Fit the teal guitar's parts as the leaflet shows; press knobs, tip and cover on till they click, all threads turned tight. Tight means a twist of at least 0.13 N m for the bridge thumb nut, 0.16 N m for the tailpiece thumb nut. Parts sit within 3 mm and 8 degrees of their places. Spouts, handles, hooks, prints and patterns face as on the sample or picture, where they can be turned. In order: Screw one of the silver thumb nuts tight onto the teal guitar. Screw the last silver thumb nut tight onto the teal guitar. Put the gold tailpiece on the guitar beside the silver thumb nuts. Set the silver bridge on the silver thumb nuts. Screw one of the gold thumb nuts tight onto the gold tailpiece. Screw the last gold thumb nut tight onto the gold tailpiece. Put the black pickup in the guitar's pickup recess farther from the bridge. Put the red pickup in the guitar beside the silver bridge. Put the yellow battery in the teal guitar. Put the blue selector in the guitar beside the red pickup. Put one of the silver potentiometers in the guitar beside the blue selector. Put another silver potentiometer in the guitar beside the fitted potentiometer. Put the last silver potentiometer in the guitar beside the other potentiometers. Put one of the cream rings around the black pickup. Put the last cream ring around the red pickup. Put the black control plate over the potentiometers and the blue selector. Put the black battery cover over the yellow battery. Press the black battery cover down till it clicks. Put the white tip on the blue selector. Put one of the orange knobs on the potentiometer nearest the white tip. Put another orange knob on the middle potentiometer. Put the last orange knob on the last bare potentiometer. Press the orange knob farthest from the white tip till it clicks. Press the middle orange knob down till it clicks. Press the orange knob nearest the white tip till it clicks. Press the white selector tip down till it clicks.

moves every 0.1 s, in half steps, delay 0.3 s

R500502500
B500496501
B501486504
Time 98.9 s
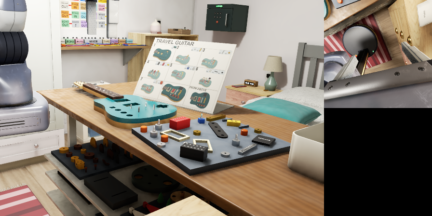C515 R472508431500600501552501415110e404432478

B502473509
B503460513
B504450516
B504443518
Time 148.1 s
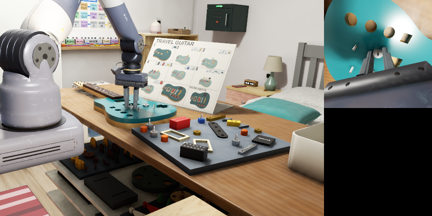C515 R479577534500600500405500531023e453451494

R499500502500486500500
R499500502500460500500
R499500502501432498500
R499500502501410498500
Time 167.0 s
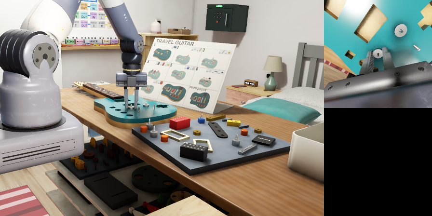C515 R479577535500600500600500503023e453451494

R499502502500594500500
R499502502502590501500
R497502501502578501500
R497502501500562500500
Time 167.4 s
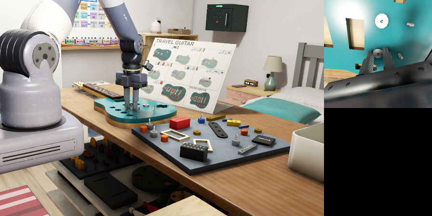C515 R479577535500600500582500442024e453451494

R497502501500534500500
hold
hold
R497502501500502500510
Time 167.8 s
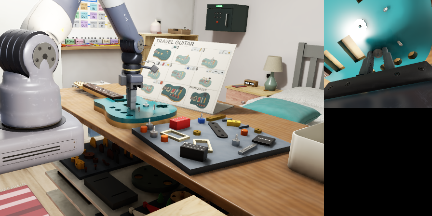C515 R479577535500600501537501407023e453451494

R497502501500502500508
hold
hold
R499500502
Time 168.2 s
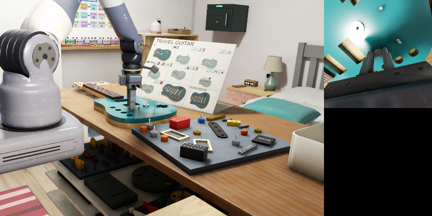C515 R479577535500600501533501405026e453451494

R499490502
R502478501
R517462497498496499500
R538454497498494499500
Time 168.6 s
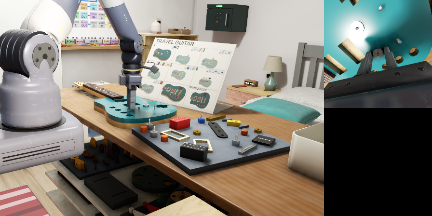C515 R479577535500600501532501405031e453450494

R566462498500492500500
R588478495500488500500
R596492493500486500500
R598498494498488499500
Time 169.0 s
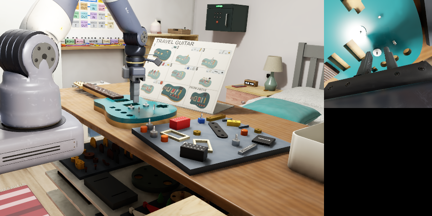C515 R483569534500600500535500406031e452447490

R599500495498488499500
R598502494500486500500
R600502493501486498500
R599502495499488497500
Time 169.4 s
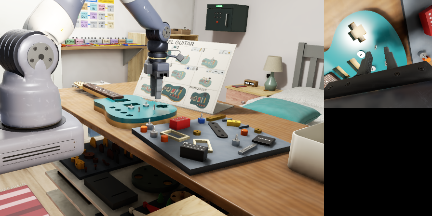C515 R504566533499600500543501410031e462451488

R595502495498488499500
R596502493500488500500
R598504492501488498500
R595508495501488498500
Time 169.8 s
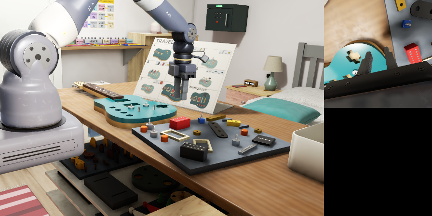C515 R526566532500600500552500415031e474459488

R586516495499488497500
R570524495499490497500
R542526497500494500500
R516524499
